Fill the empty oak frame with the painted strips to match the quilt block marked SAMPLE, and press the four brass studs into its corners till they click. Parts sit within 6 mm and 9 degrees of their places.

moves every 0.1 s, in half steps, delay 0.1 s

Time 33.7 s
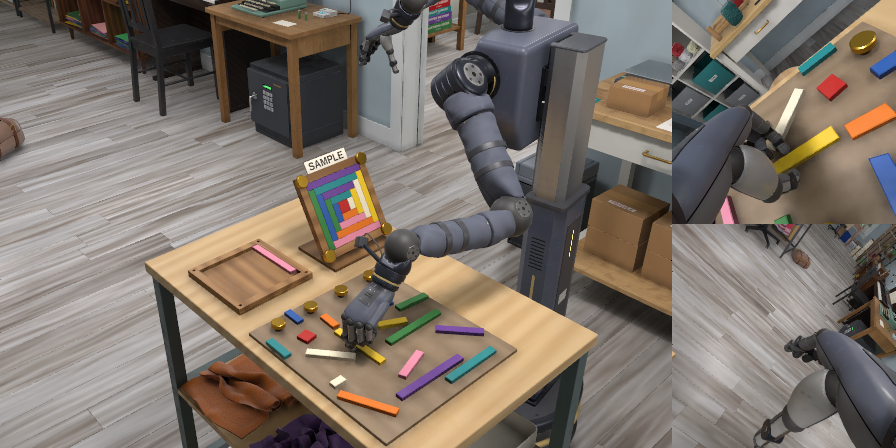C530 R531664744500600500424500566096t515488623i521606624m504606625r487607622l472604602e595618795 L509743538500600500575500566011t515472624i515435626m507457574r490460566l479461560e595703595

Lt500499500i500503499
Lt501496499i501507498m500500498r500500498l500500498
Lt500495499i501507499m500500497r500500497
Lm500500497l500500497
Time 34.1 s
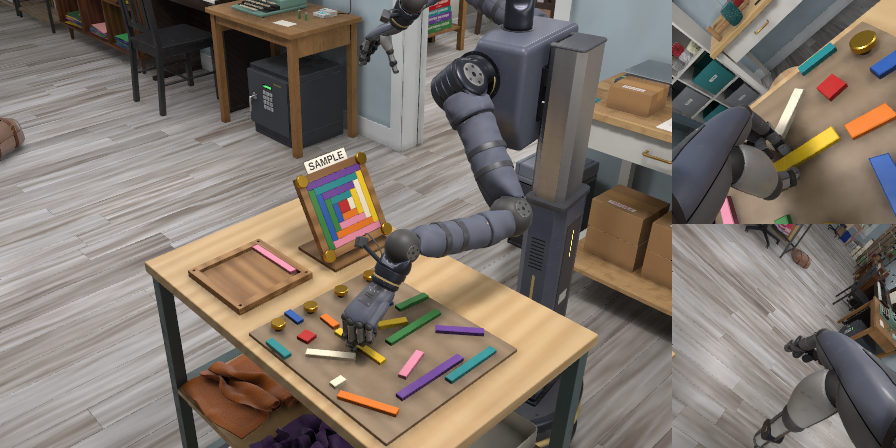C530 R531664744500600500424500566096t515488623i521606624m504606625r487607622l472604602e595618795 L509743538500600500575500566007t515469624i515439625m507457573r490460565l479461559e595703595

L500498500t500496499m500500497r500500497
L494472506500502500500t501495499i501505499m500500497r500500497l501500498
L484444516498508500500t500499500i500502500m500500497l500499498
L455444543496526502500i500501500m499500500r499499500l500499499
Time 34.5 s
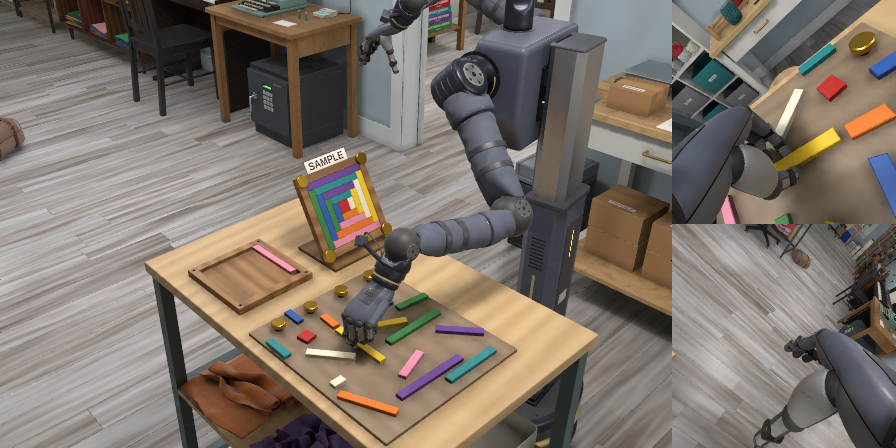C530 R530664744500600500424500565096t515488623i521606624m504606625r487607622l472604602e595618795 L509741538500600500575500566006t515469624i516440625m507457569r490460561l479461556e596703594

L427462570496540504500t500499500m499500502r499499502l500500501
L412482582496548504500m500500503r500500503l500501502
L410496586496548504500
L412498588496548506500m500500502l500500502
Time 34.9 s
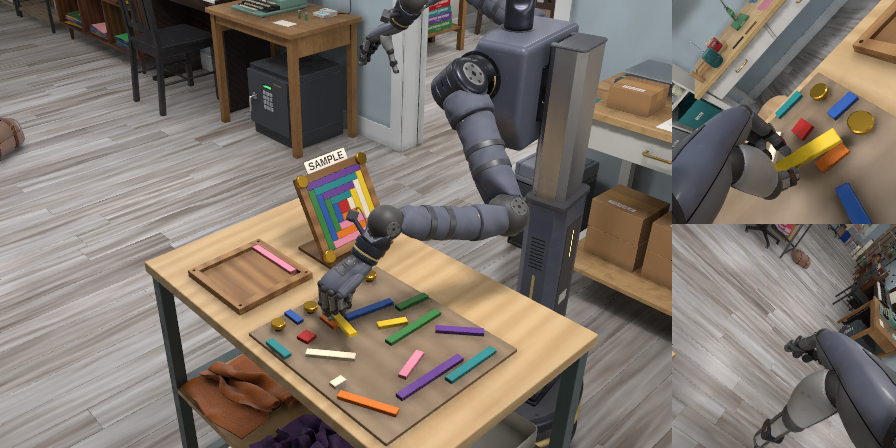C530 R531664744500600500424500566096t515488623i521606624m504606625r487607622l472604602e595618795 L495732551497600497590503543007t515470625i516439626m506457570r490459563l478460556e591700591

L416498588498548506500r500500501
L418498588498548506500
L420498590498548508500m500500501
L420496592500548508500
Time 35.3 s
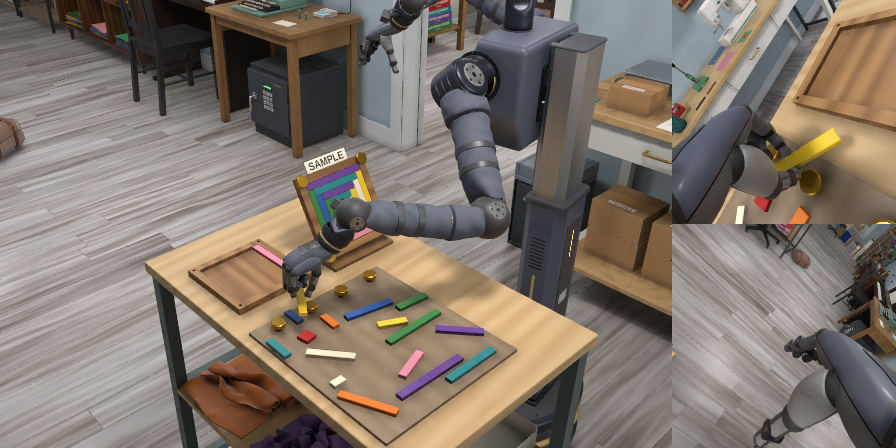C530 R531664744500600500424500565096t515488623i521606624m504606625r487607622l472604602e595618795 L473732573492600496600508503007t515470625i516439626m506457572r490460564l478460558e577700587

L420496594500548506500
L420496594500548508500
L422496596502548508500
L424496596502548506500
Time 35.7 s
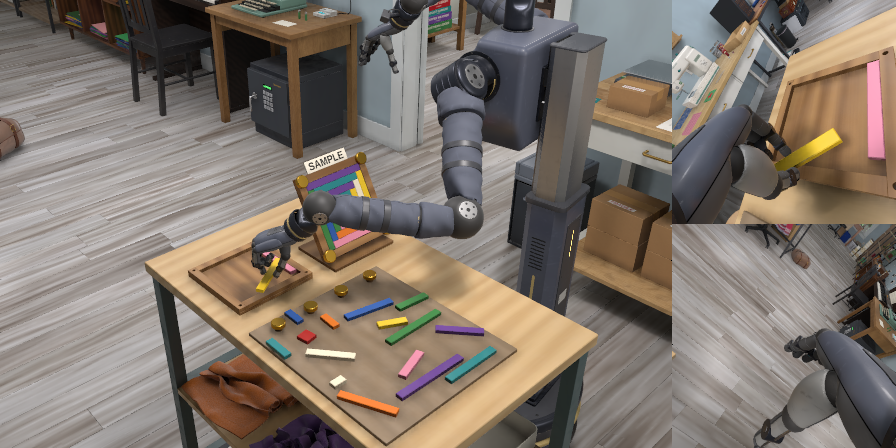C530 R531664744500600500424500566096t515488623i521606624m504606625r487607622l472604602e595618795 L456732594486599500594513467007t515470625i516439626m506457573r490460564l478460558e560698587

L424498594502548506500
L426504592502548508500
L432512587502544508500
L453530561502534506500
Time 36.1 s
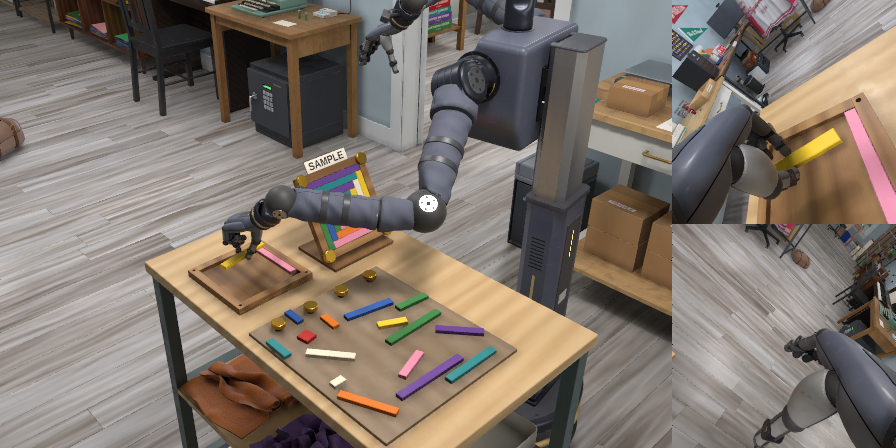C530 R531664744500600500424500566096t515488623i521606624m504606625r487607622l472604602e595618795 L441732612484598506578517439007t515470625i516439626m506457573r490460564l478460558e544695590

L475542533502522504500
L492532512502512502500
hold
hold
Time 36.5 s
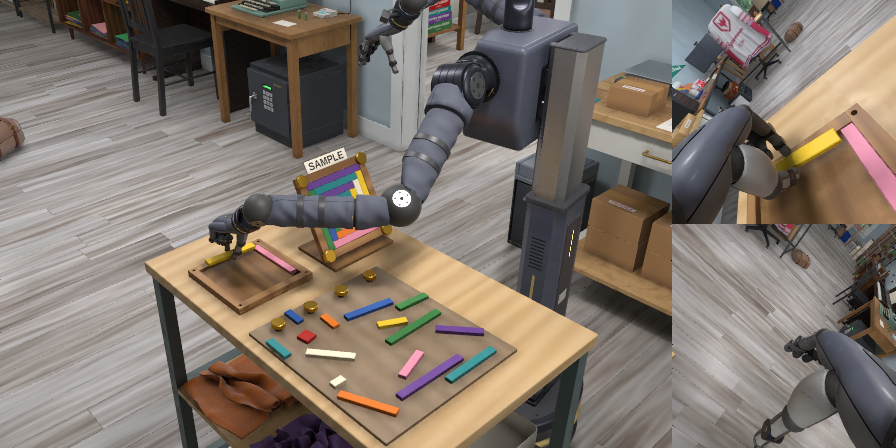C530 R530664744500600500424500565096t515488623i521606624m504606625r487607622l472604602e595618795 L433739621482598511564520426007t515470625i516439626m506457573r490460564l478460558e534695596

L502500502
L500500502
L498502502502498498500
L496504502502496498500
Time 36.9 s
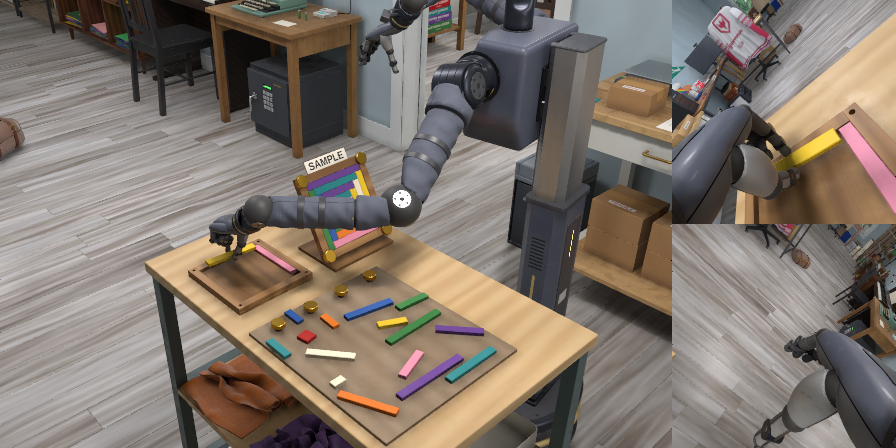C530 R531664744500600500424500565096t515488623i521606624m504606625r487607622l472604602e595618795 L434739621482598511564520426007t515470625i516439626m506457573r490460564l478460558e534696596

L498508500
L500512500
L502510500
L502508502
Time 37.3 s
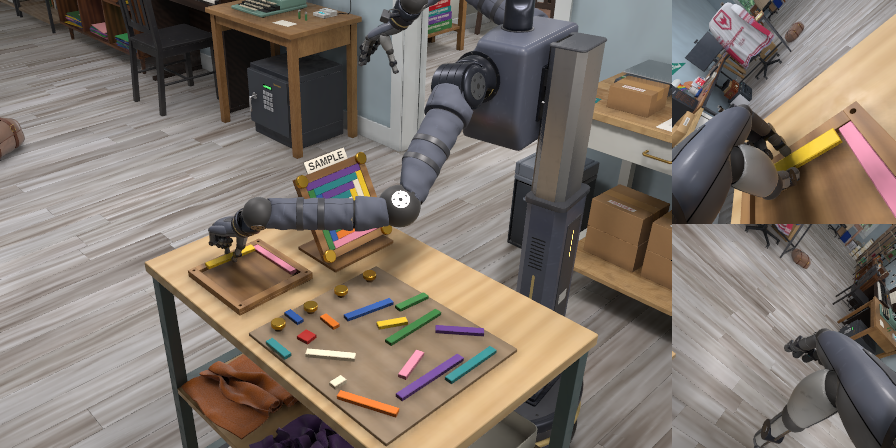C530 R531664744500600500424500565096t515488623i521606624m504606625r487607622l472604602e595618795 L433741622483598511566520427007t515470625i516439626m506457573r490460564l478460558e534696597

L504504502
L506502504
L506500504
hold
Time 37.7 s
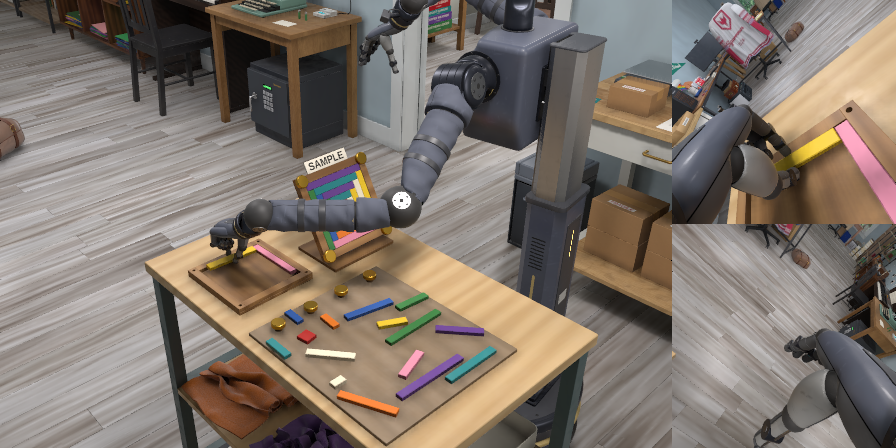C530 R531664744500600500424500565096t515488623i521606624m504606625r487607622l472604602e595618795 L434742622483598511566520427007t515470625i516439626m506457573r490460564l478460558e534697597

hold
Li500498500m500500502r500500502l501500501
hold
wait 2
L500500502
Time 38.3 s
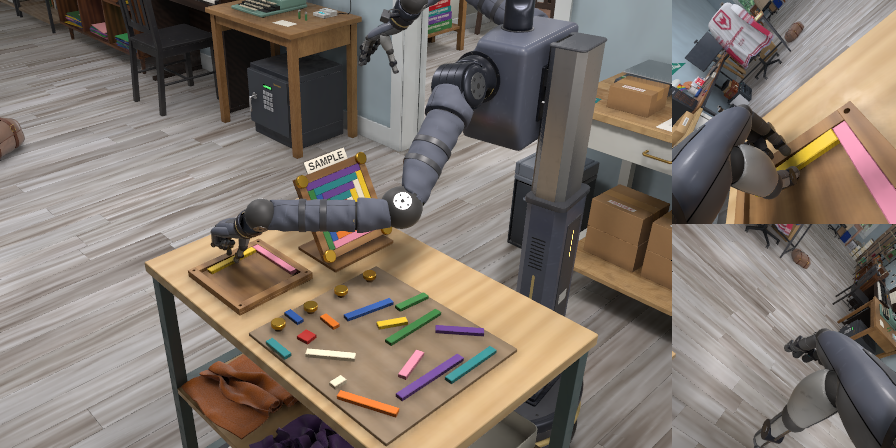C530 R531664744500600500424500565096t515488623i521606624m504606625r487607622l472604602e595618795 L434742622483598511566520427006t515469624i516438626m506457575r490460566l479460559e535697597

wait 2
L500500502
hold
Lt500508500i499491500
L500498500i499489499
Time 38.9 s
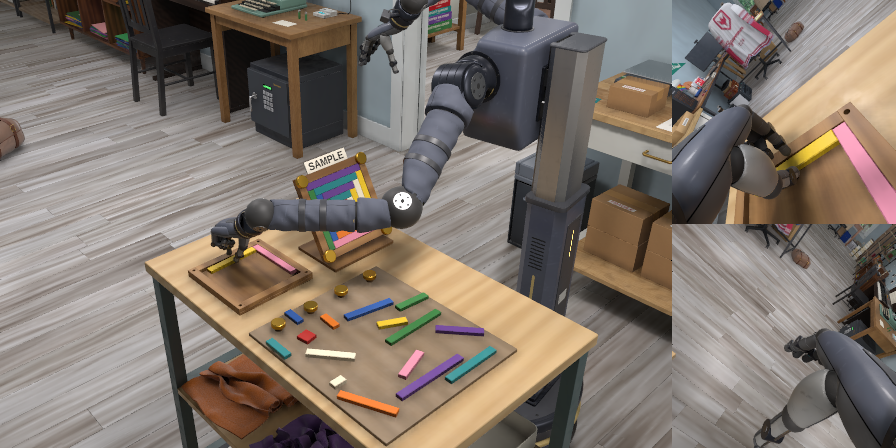C530 R531664744500600500424500565096t515488623i521606624m504606625r487607622l472604602e595618795 L434742623483598511566520427006t515469624i516438626m506457575r490460566l479460559e535697597

Li499492500
L500500500i500498500
hold
L500500498
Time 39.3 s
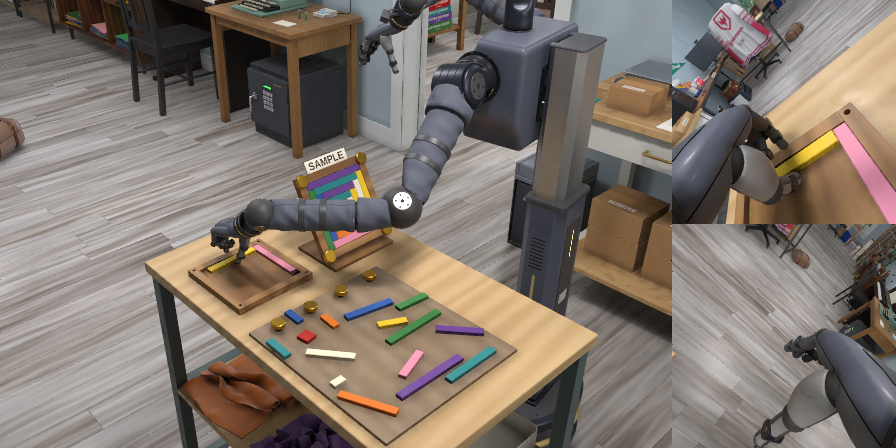C530 R531664744500600500424500566096t515488623i521606624m504606625r487607622l472604602e595618795 L434742623483598511566520427019t515476624i515428625m506457575r490460566l479460559e535697597

L498500502i500501500
L494500508
L492502510
L492500508
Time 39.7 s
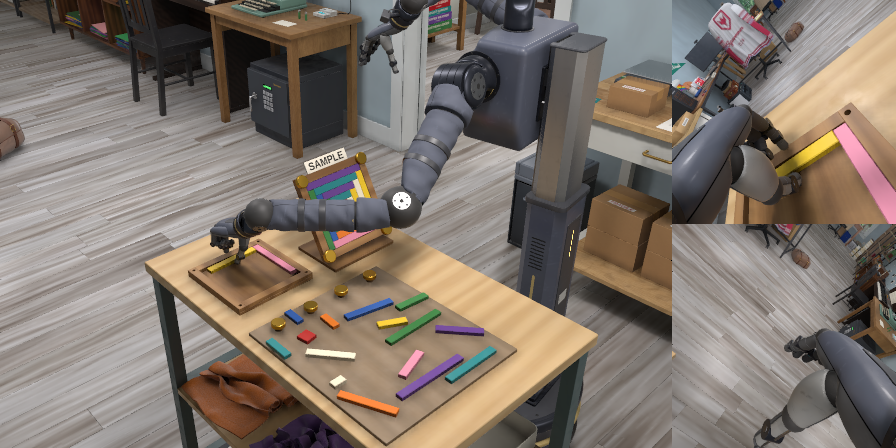C530 R531664744500600500424500566096t515488623i521606624m504606625r487607622l472604602e595618795 L433742624483598511566520427018t515477624i515429625m506457574r490460566l479460559e533697598

L498498502
L504496496
L510480490502498500500
L512454486500496498500
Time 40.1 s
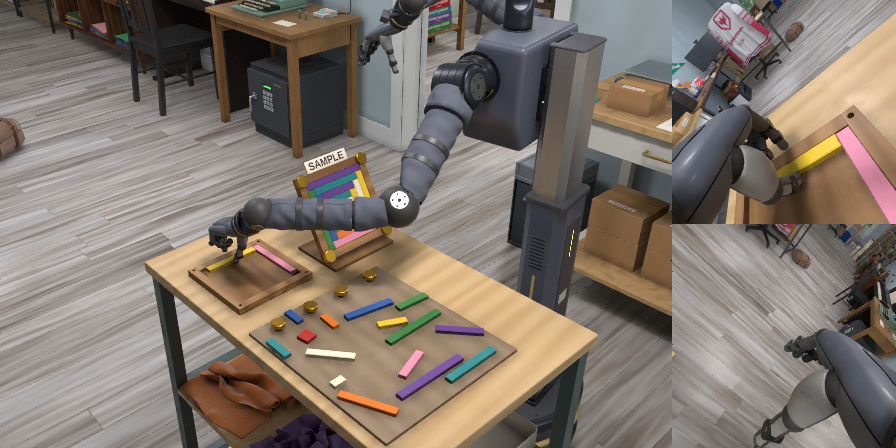C530 R530664744500600500424500565096t515488623i521606624m504606625r487607622l472604602e595618795 L433742624483598511566520427019t515477624i515429625m506457574r490460566l479460559e533697598

L523444466498486498500
L543454435498470498500
L558474411500460496500
L562488401500456496500
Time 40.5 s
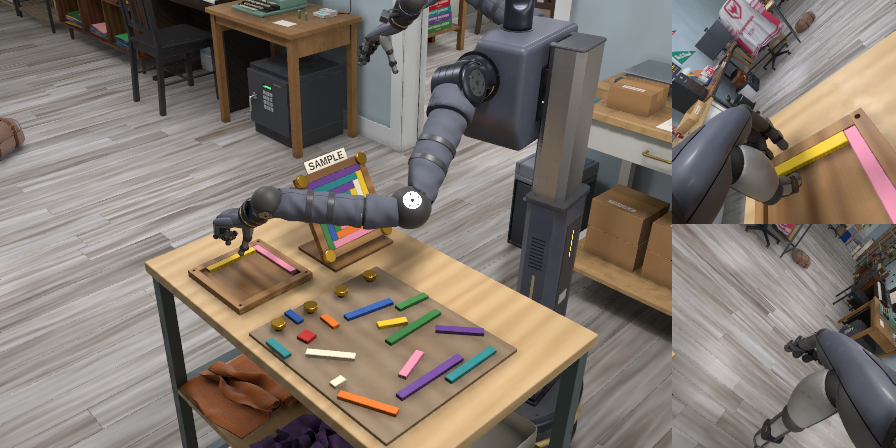C530 R530664744500600500424500565096t515488623i521606624m504606625r487607622l472604602e595618795 L438732615483598509574519436019t515477624i515429625m506457574r490460566l479460559e541695591

L562498401498454494500
L562500401498456494500
L562500401498456494500
L564502399500454494500
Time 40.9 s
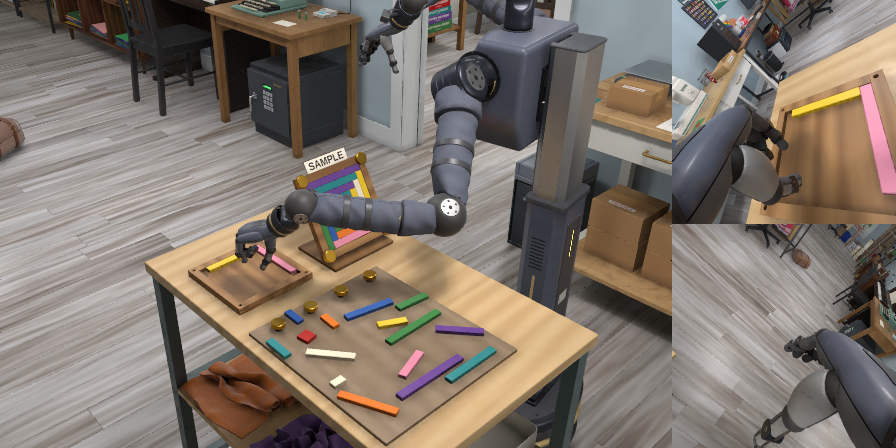C530 R531664744500600500424500565096t515488623i521606624m504606625r487607622l472604602e595618795 L452730593484599503592516464019t515477624i515429625m506457574r490460566l479460559e559697586

L562502397500454494500
L562504399500456494500
L562504401500456494500
L562502399500456496500
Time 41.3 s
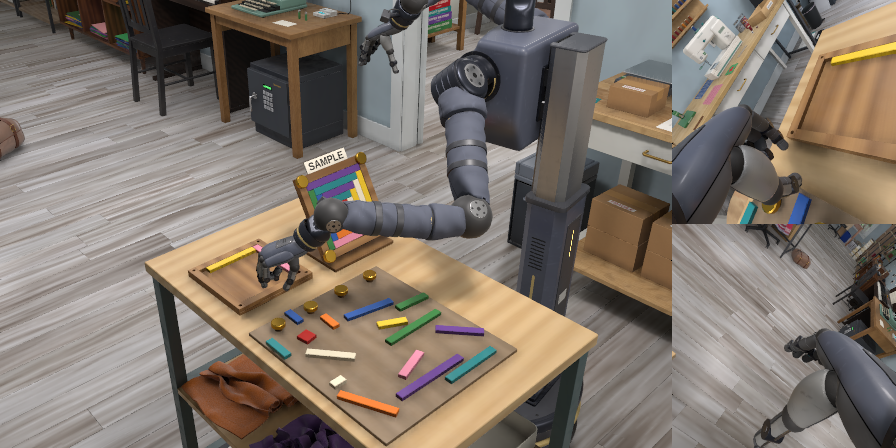C530 R531664744500600500424500566096t515488623i521606624m504606625r487607622l472604602e595618795 L466731571488599498599512498019t515477624i515429625m506457574r490460566l479460559e572698586

L562502399500456496500
L562504399502456494500
L562502401502456494500
L562502401502456496500
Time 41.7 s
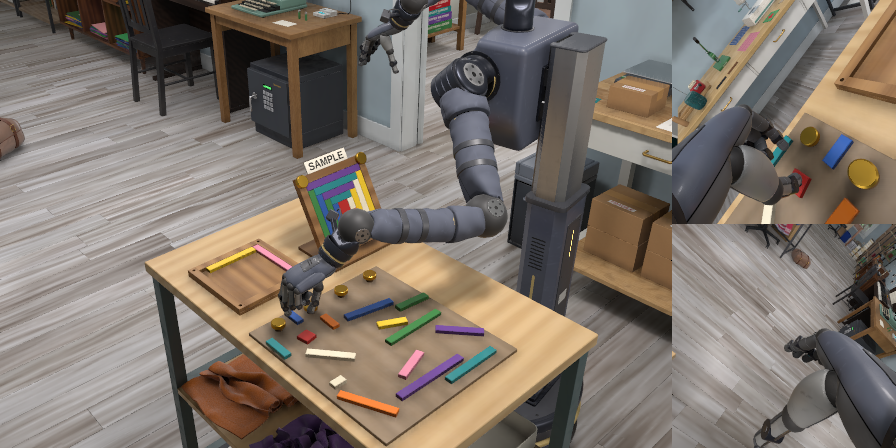C530 R531664744500600500424500565096t515488623i521606624m504606625r487607622l472604602e595618795 L480731548492600496595508531019t515477624i515429625m506457574r490460566l479460559e580697586

L562504399502456496500
L562502397502454496500
L560502399502454496500
L560502399502456496500
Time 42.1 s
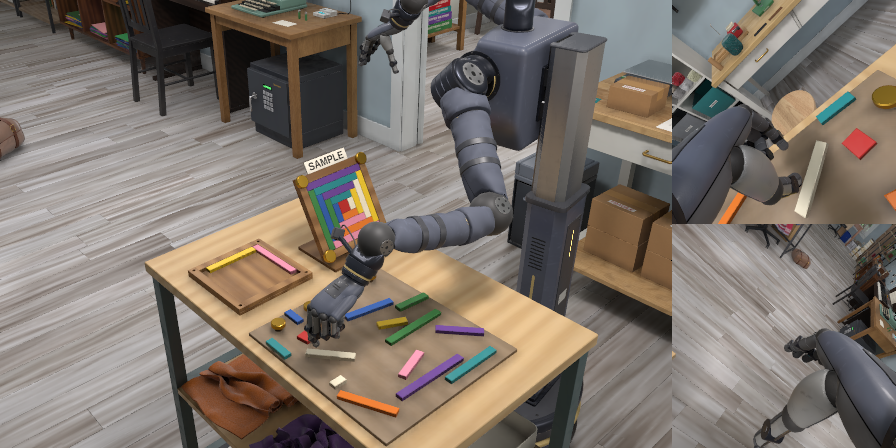C530 R531664744500600500424500565096t515488623i521606624m504606625r487607622l472604602e595618795 L496732523497600497576504565019t515477624i515429625m506457574r490460566l479460559e581695584

L560506399502456496500
L560512401504456498500
L548526421502464498500
L529540451500474498500
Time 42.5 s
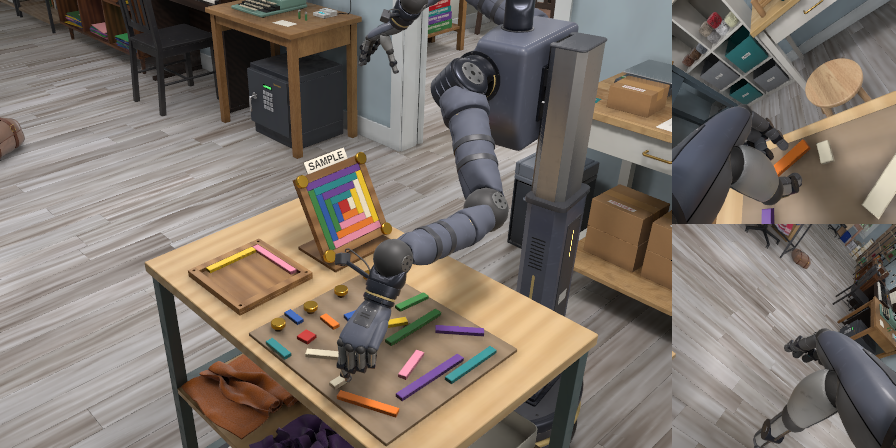C530 R531664744500600500424500565096t515488623i521606624m504606625r487607622l472604602e595618795 L508733504499600500554501584019t515477624i515429625m506457574r490460566l479460559e577691581

L512536478500486500500
L502518494
hold
hold
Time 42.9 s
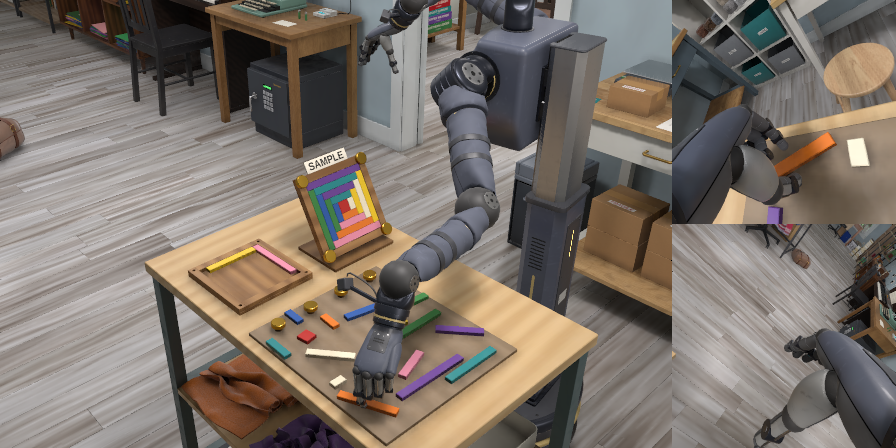C530 R530664744500600500424500566096t515488623i521606624m504606625r487607622l472604602e595618795 L512740497500600501543500590019t515477624i515429625m506457574r490460566l479460559e573690581

L502498500
hold
L500506498t500495500i500505500
L498518498
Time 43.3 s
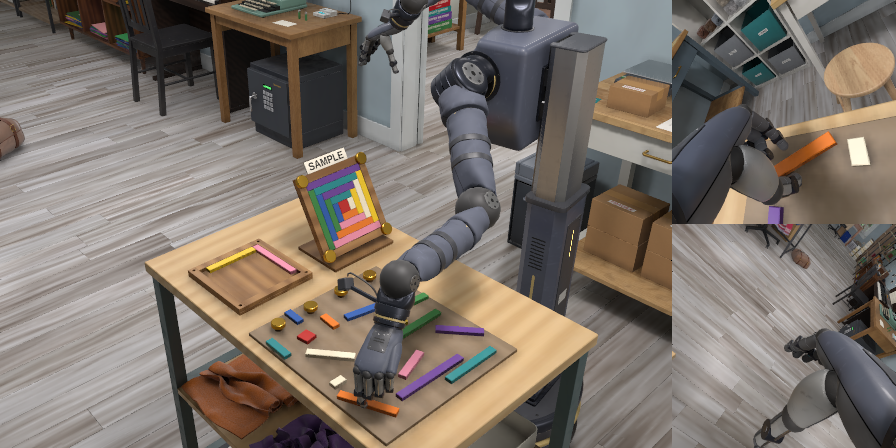C530 R531664744500600500424500566096t515488623i521606624m504606625r487607622l472604602e595618795 L512740497500600500543500590018t515477624i515430625m506457574r490460566l479460559e573690581

L498520500t500495500i500505500
L500516500500498500500t500495500i500505500
L500508500t500498499i500502499
Lt500495499i500506499m500500497r500500498l500500498
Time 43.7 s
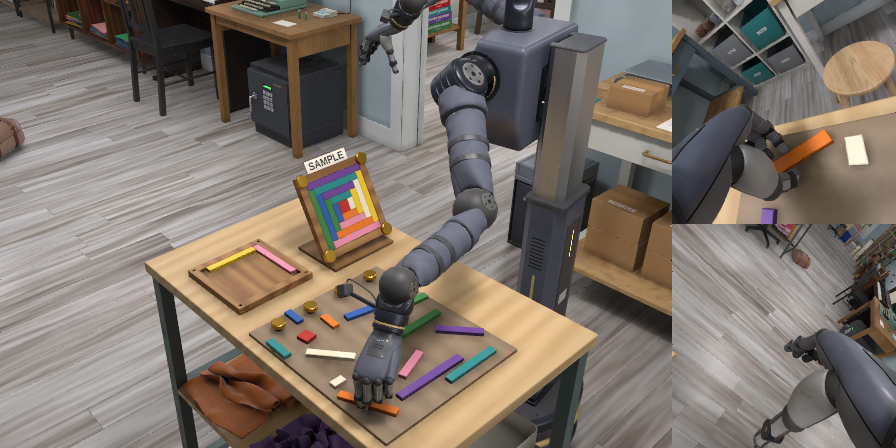C530 R530664744500600500424500565096t515488623i521606624m504606625r487607622l472604602e595618795 L512743496500600500543500590009t515471624i515435625m506457574r490460566l479460559e572691581

L500504502500500498500t500495499i501506499r500500497
Lm500500497r500500497l500500497
Li501505499m500500497r500500497
Lt500496499m500500497r500500497l500500498
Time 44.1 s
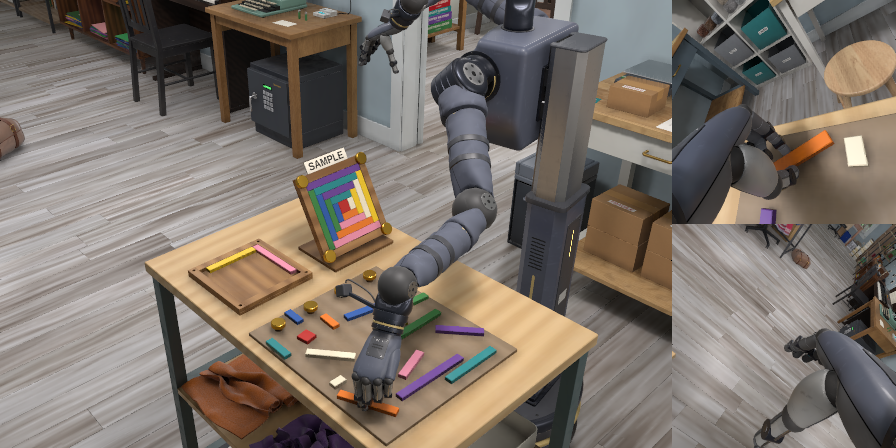C530 R531664744500600500424500565096t515488623i521606624m504606625r487607622l472604602e595618795 L512743497500600500542500591005t515468624i515438625m506457571r490460563l479460557e572691581

L498488504500504500500m500500497l500499498
L494460510500508500500i500505499m500500497r500499498l500499498
L483446524500522500500m500499498
L469454545500542500500
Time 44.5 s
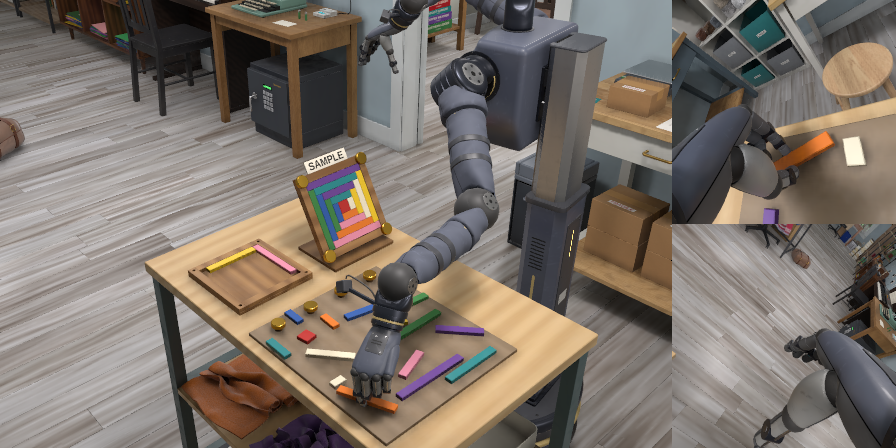C530 R530664744500600500424500565096t515488623i521606624m504606625r487607622l472604602e595618795 L511740498500600500545500589005t515468624i516438625m507456568r490460560l478459554e574691581

L459470559500554500500
L455486563502558500500
L453496563502560500500
L453498565500560500500
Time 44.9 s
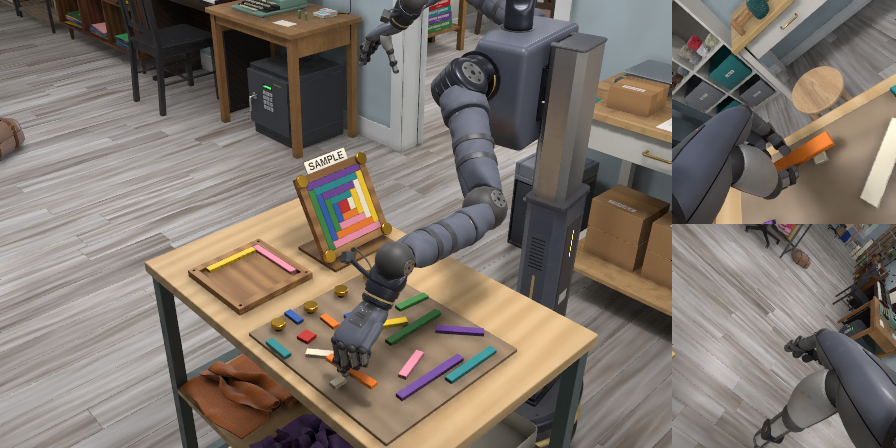C530 R531664744500600500424500566096t515488623i521606624m504606625r487607622l472604602e595618795 L503733509500600500574500567005t515468624i515439625m507456567r490459560l478459554e577690581

L455498567500560502500i501504499
L455498569502560502500m500500501
L457498569502560500500l500500501
L457500569502558500500r499500501
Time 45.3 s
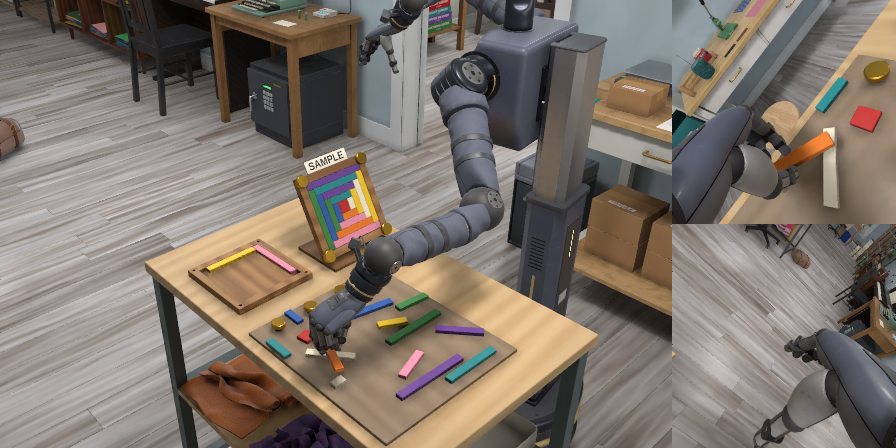C530 R531664744500600500424500566096t515488623i521606624m504606625r487607622l472604602e595618795 L493732524500600499596500527005t515468624i516439625m507456567r490459560l478459554e575690581

L459500569502558500500i500504499
L461498571500558500500
L461498571500560502500
L464498573502560500500
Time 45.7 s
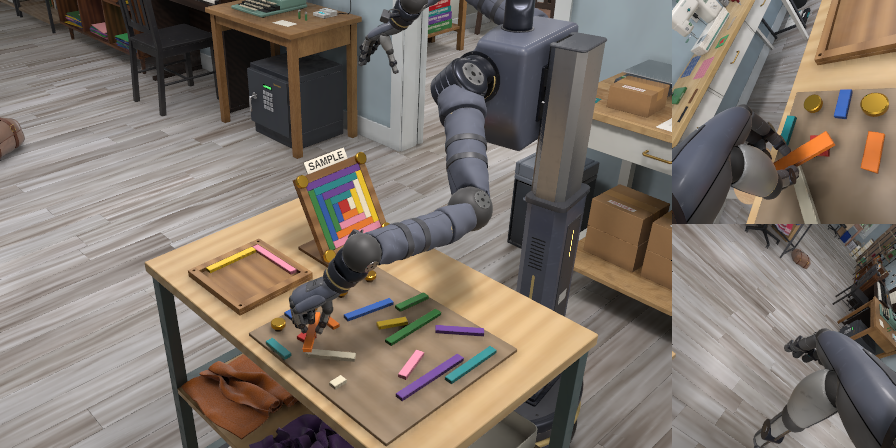C530 R530664744500600500424500565096t515488623i521606624m504606625r487607622l472604602e595618795 L484732539500600500599500483005t515468624i515438625m507456567r490459560l478459555e569690580

L466498573502558500500t501497500
L466498573500558500500i500503499m500501501l501501500
L470498573500558500500
L470498573500560500500t500498499i500502499m500500501r500500501l501501501
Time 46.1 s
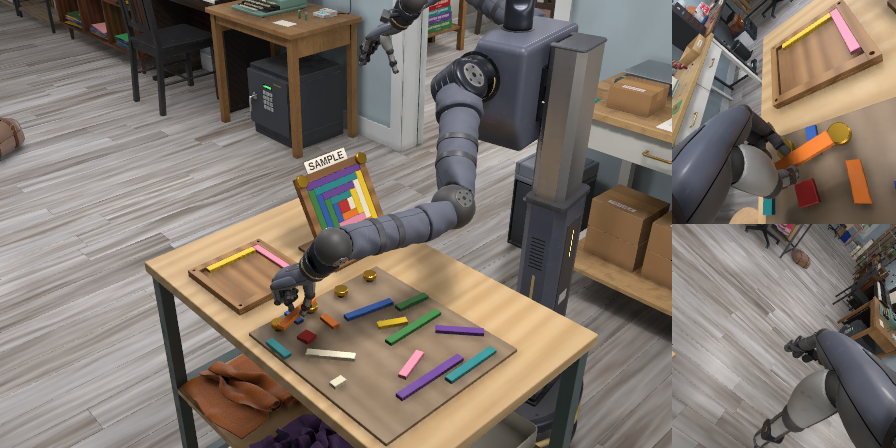C530 R530664744500600500424500566096t515488623i521606624m504606625r487607622l472604602e595618795 L476732555500600500581500442006t516468625i515439625m507456568r490459560l478460555e559688581

L470498575502560500500m500500501
L470496577502558500500i500501500m500500502r500500502l500500501
L474496575500558500500t500496499i500503499l500500501
L476498575500558500500t501495499i501505499m499500500r500499500l501500500
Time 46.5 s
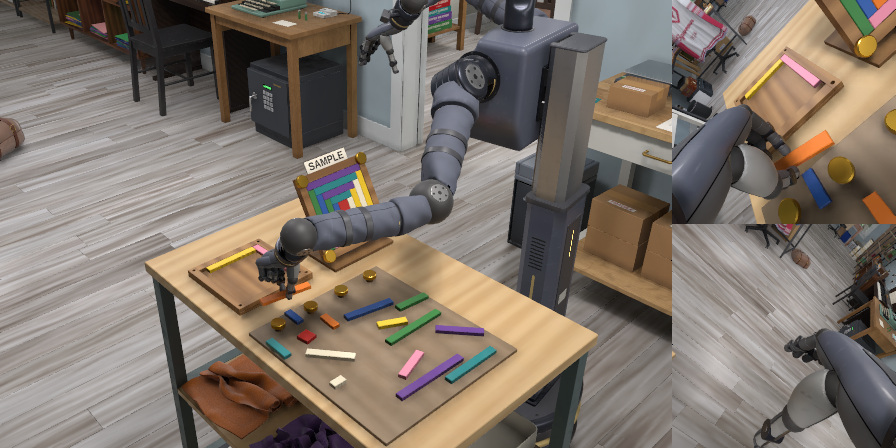C530 R531664744500600500424500566096t515488623i521606624m504606625r487607622l472604602e595618795 L469732572500600500547500412006t516468624i515438625m507456569r490459562l479460556e547686582

L478498576502558500500i501506499m500500498r500499498l501500499
L478496578502558500500l500499498
L478496578500558500500t500495499m500499498r500500498e444476519
L480498578500558500500t500496499i500504499e444474523
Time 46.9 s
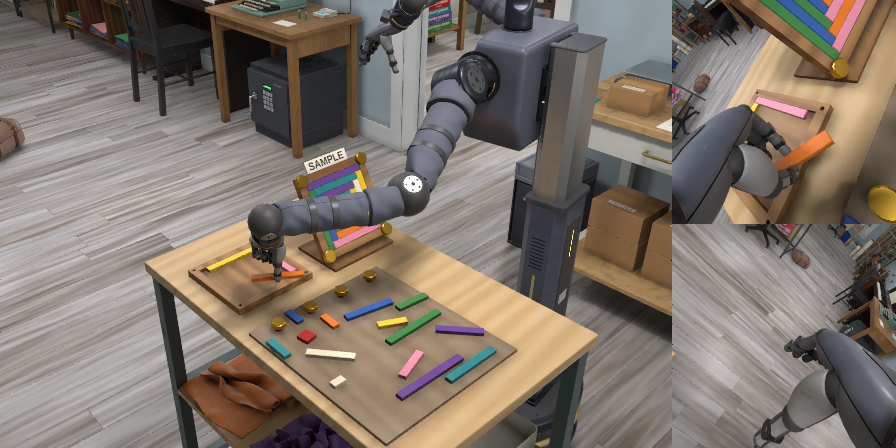C530 R531664744500600500424500566096t515488623i521606624m504606625r487607622l472604602e595618795 L463731591500600500499500400005t516468624i516439626m507456568r490459561l478460555e532681587

L482498578502558500500t500497499i500503499e443478529
L482500578502558500500i500502499m500501501r500500501l501501501
L484506576502558500500t500498499m500501502
L484514574502558500500t500498500i500501500m500501503r500500502l501501502
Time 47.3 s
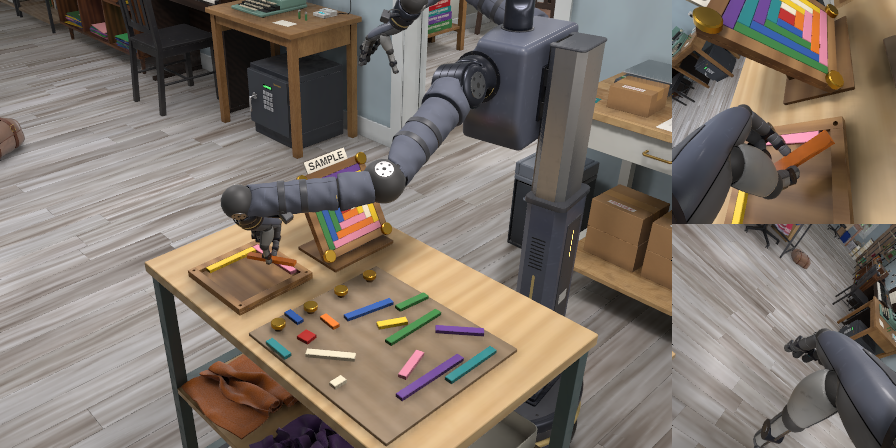C530 R531664744500600500424500566096t515488623i521606624m504606625r487607622l472604602e595618795 L459731606500600500460500408006t516468624i515439625m506456567r490459560l478460555e523677592

L485528562500552500500t500496499i501504499
L491544540500542500500t500494499i501505499m500500499r500500499l500499500e465508549
L496540520500528502500t500495499m500499498l500499498
L498520508500512502500t500497499i500504499
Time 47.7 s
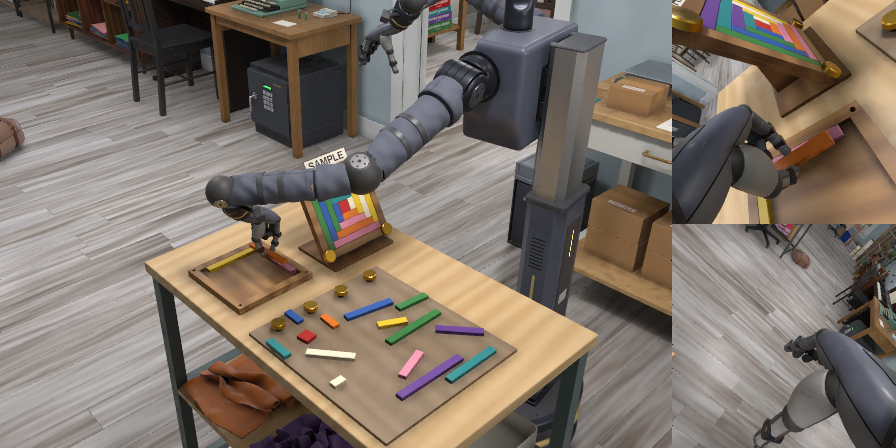C530 R530664744500600500424500566096t515488623i521606624m504606625r487607622l472604602e595618795 L456739619500600500427500432005t516468624i516438626m507457569r490459561l479460556e511679605

Li500503499
L502500500t500498499m500500501r500500501l500500501
Lt500498500i500502500m500500502r500500502
Lt500496499i500503499l501501502
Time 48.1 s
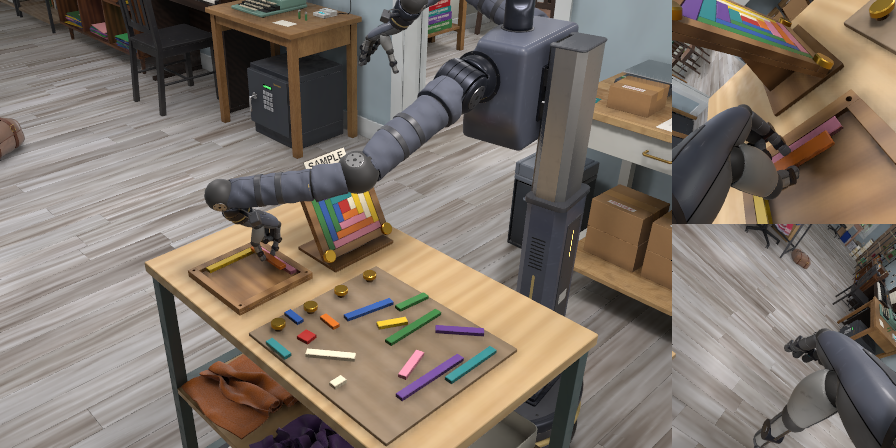C530 R531664744500600500424500565096t515488623i521606624m504606625r487607622l472604602e595618795 L456740619500600500425500434006t516468624i515439625m507456568r490459561l478460555e511679605

L498500500t500498500i500502500m499500500r500501500l501500500
L498504498t500500499i500500499m500500499r500500499l500500499
L498506498t500502500i500499500
L500504498t500503500i500497500
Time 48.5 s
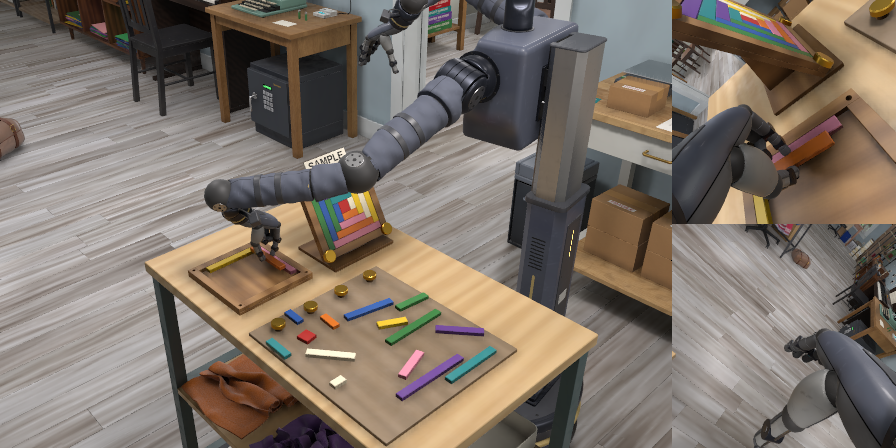C530 R531664744500600500424500566096t515488623i521606624m504606625r487607622l472604602e595618795 L456741619500600500425500434006t515469624i515438626m506456569r490459562l479460556e511679606

Lt500504500i500496500
Lt500506500i500492500m500500501r500500501l500500501
L500498500t500505500i500491500m500500502r500500502l500500502
L500494500i499493500l501501503
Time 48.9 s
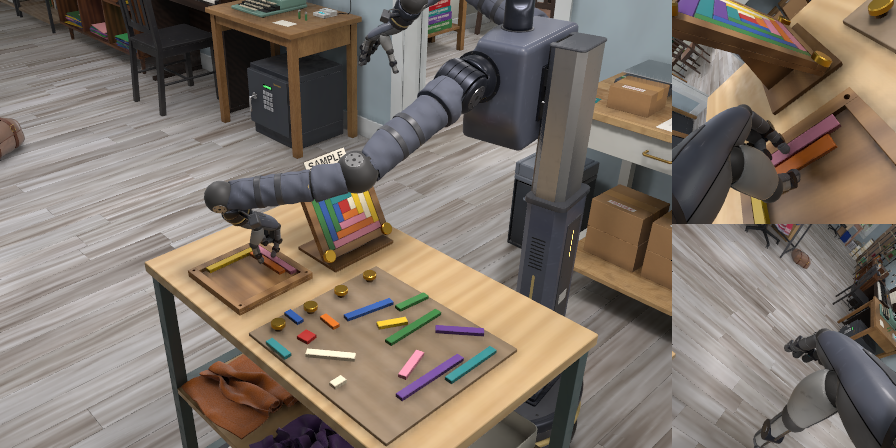C530 R531664744500600500424500566096t515488623i521606624m504606625r487607622l472604602e595618795 L456741619500600500425500434013t515473624i516434625m507456569r490459561l478460555e511679606

L500478498500496498500i500498500m500500502r500500502
L500456492500490498500i500501500m500500503r500500502e507470476
L500450478500474500500t500501500i500502500r500500502l500500501e515460458
L501460460500456500500l500500501
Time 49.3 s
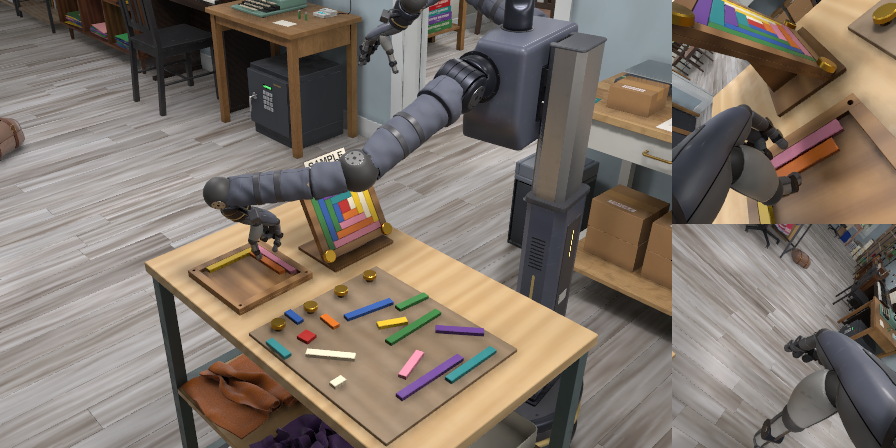C530 R530664744500600500424500566096t515488623i521606624m504606625r487607622l472604602e595618795 L456736618500600500427500431019t515476624i515428625m507456572r490459564l479461558e511676604

L501476450502444500500m499500501r500501501
L499486448502442500500
L499494446500442500500m500500501
L501500446500442500500
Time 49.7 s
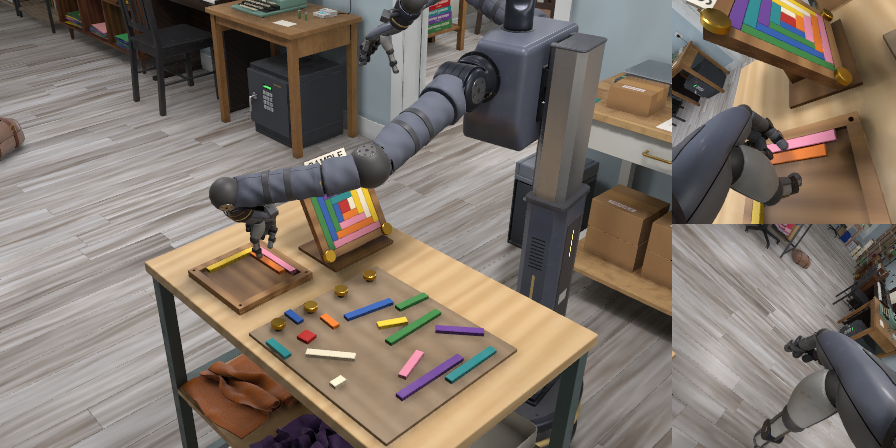C530 R531664744500600500424500565096t515488623i521606624m504606625r487607622l472604602e595618795 L456730607500600501463501407019t515477624i515429625m506456574r490460566l479461559e520669591

L503500446500442500500
L505500442498440500500
L507500440498440500500
L509500442500440500500
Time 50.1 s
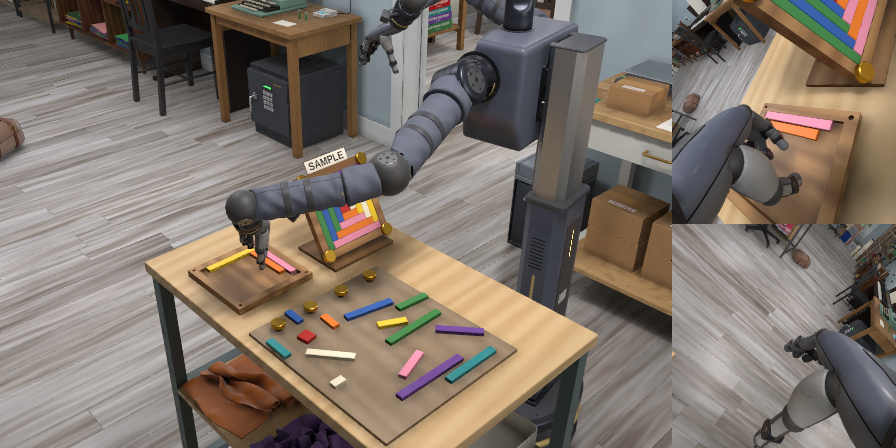C530 R531664744500600500424500566096t515488623i521606624m504606625r487607622l472604602e595618795 L456730597500600500502500400019t515477624i515429625m506456574r490460566l479461559e528671585

L511500444500442500500
L511502446498442500500
L513502446498442500500
L517500448500442500500
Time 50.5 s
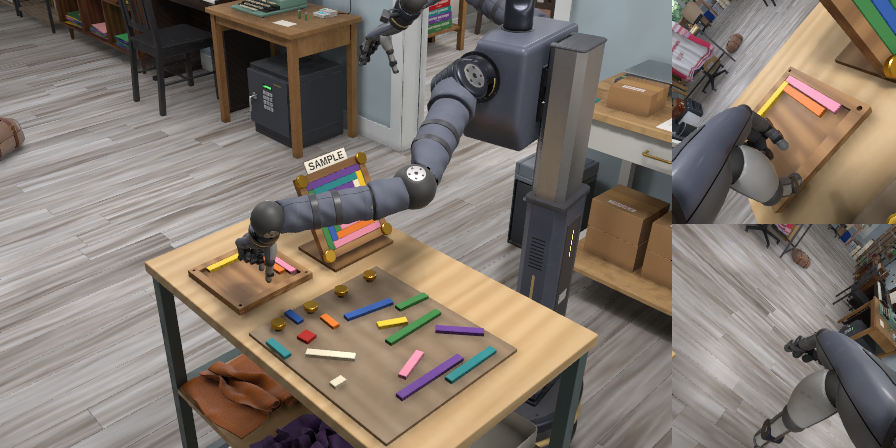C530 R531664744500600500424500566096t515488623i521606624m504606625r487607622l472604602e595618795 L458730582500600500551500414019t515477624i515429625m506456574r490460566l479461559e544678580

L519500448500442500500
L519502448500442500500
L519502452500442500500e558522499
L523502454500440500500e552536507
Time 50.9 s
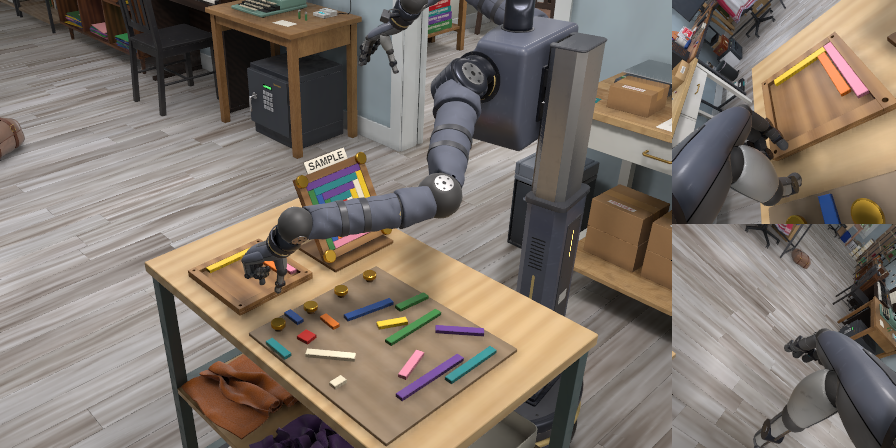C530 R531664744500600500424500565096t515488623i521606624m504606625r487607622l472604602e595618795 L462730572500600501580500440019t515477624i515429625m506456574r490460566l479461559e554680578

L525502451500440500500e550530507
L527502451498442500500e548520505
L529502453498442500500e540528511
L531502455500440500500e536530513
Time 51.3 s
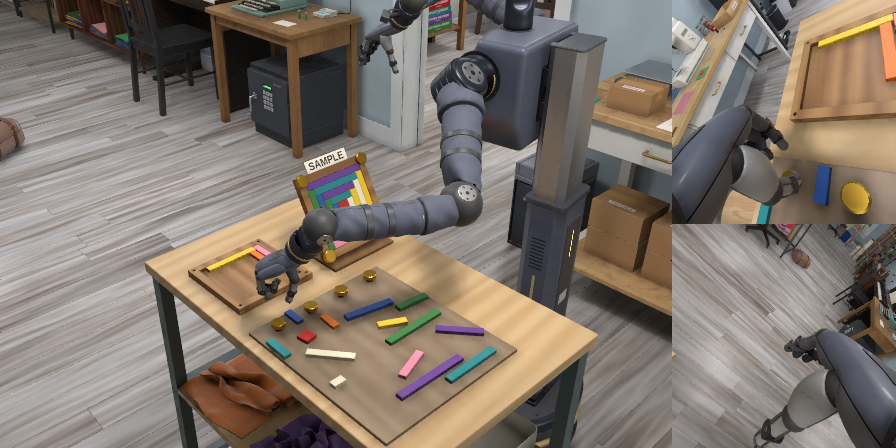C530 R530664744500600500424500566096t515488623i521606624m504606625r487607622l472604602e595617795 L467731561500600500598500480019t515477624i515429625m506456574r490460566l479461559e565686579

L533504455500440500500
L533502455500442498500
L535502457500442498500
L537502459500440500500
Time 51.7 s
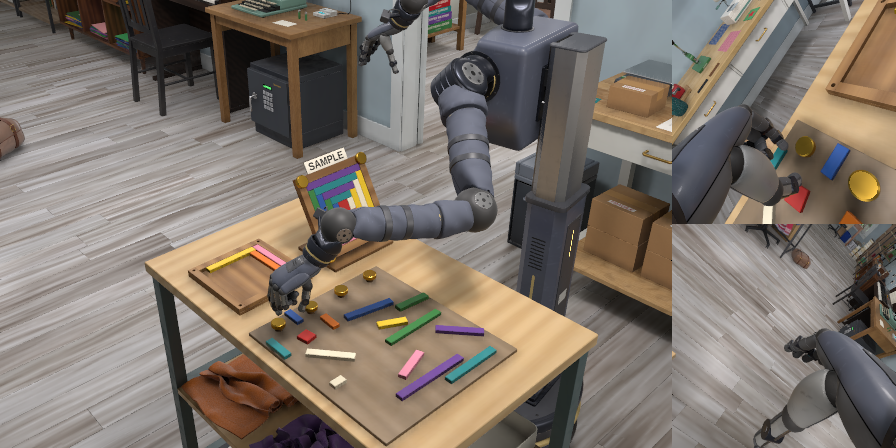C530 R531664744500600500424500565096t515488623i521606624m504606625r487607622l472604602e595618795 L475731550500600500595500530019t515477624i515429625m506456574r490460566l479461559e574692582

L539502459500440500500
L539502461500442500500
L539504463500442498500
L541506463500440498500
